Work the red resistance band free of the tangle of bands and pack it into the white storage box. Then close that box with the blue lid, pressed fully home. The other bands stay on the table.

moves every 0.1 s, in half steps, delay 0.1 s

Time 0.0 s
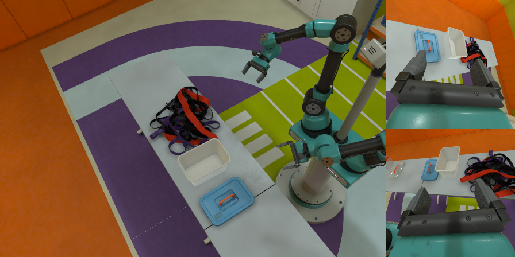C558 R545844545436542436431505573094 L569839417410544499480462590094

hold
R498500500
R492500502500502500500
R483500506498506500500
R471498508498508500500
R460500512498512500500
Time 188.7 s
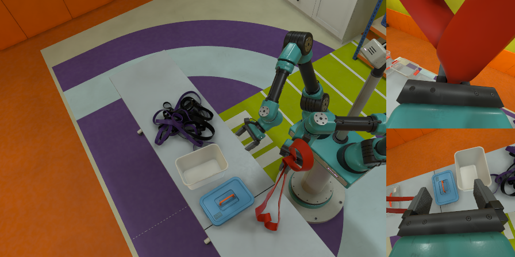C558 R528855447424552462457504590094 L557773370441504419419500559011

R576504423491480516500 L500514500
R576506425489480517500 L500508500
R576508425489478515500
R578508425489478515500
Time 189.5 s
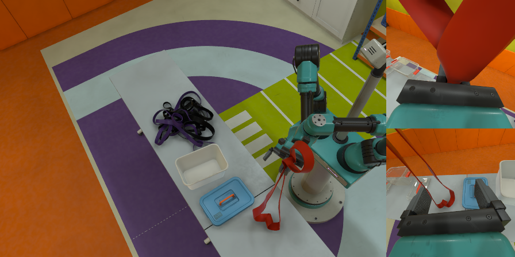C558 R562858413432527432430503571094 L557775369441504419419500559011

R575506429489480515500
R560504445492484512500
R539504461495488507500
R520502479497494505500
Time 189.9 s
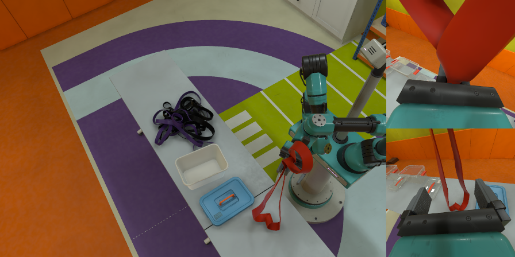C558 R576859399440516422421500561094 L557775370441504419419500559011

R505502495498498502500
hold
R500500500
hold
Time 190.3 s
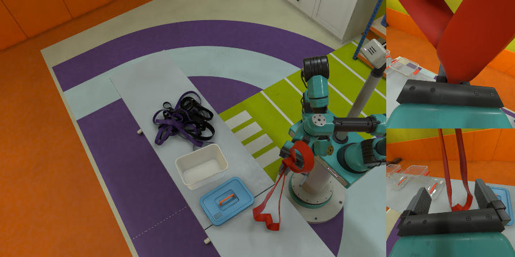C558 R578859398441514420420500559094 L557775369441504419419500559011

hold
hold
hold
hold
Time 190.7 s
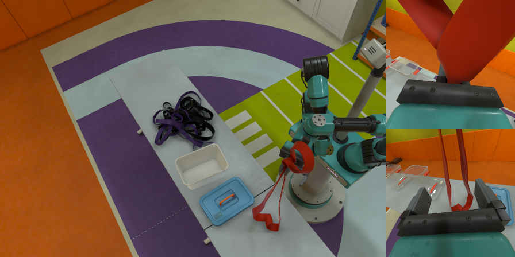C558 R578859398441514420420500559094 L557775369441504419419500559011

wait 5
R483494487
R465486470
R449480451
R439476441
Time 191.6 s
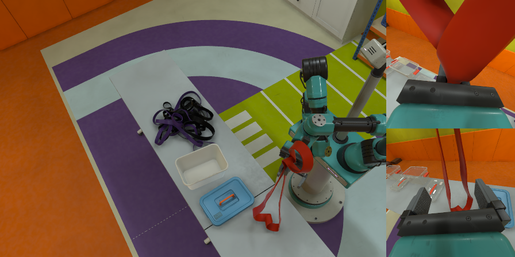C558 R574858394441514420420500559094 L557775369441504419419500559011

R441482441
R453488449
R459492449
R461498451
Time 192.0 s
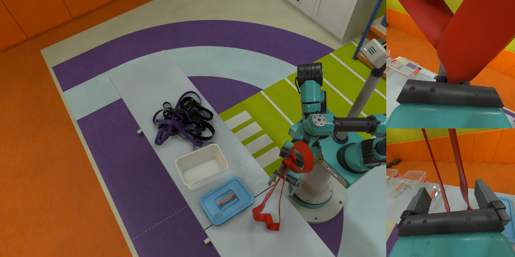C558 R562854382441514421420500560094 L557775369441504419419500559011

R463500450
R463500450
R466500456
R474498464
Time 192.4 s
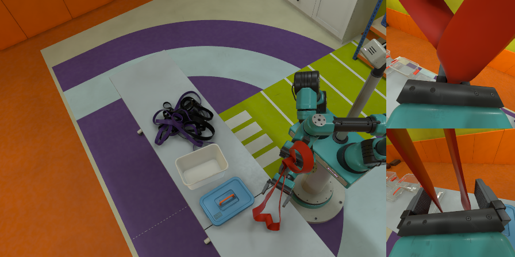C558 R553854371441514421420499560094 L557775369441504419419500559011

R486500480
R495500495
hold
R502500500500500500460
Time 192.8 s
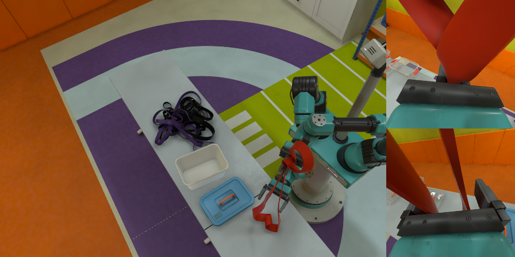C558 R549854366441514421420499560094 L557775369441504419419500559011

R500500500500500500460
R500500500500500500460
R500500500500500500460
R500500500500500500460
